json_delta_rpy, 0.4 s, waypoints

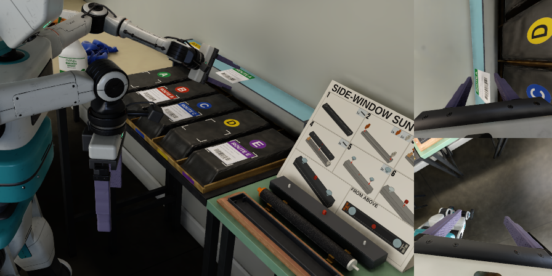R 366 -352 1151, 0 0 -100, 0 -100 0, 128. L 655 569 1038, 76 44 -48, -34 -37 -87, 66. Base. Camera 509 -1173 1780, 4 87 -50, 100 0 7

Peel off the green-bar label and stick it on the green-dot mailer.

{"right": {"position": {"x": -0.2, "y": 0.0, "z": 0.1}}, "left": {"position": {"x": -0.3, "y": -0.3, "z": -0.6}, "rotation": {"roll": 0.0, "pitch": 0.0, "yaw": -0.1}, "grip": 0.21}}
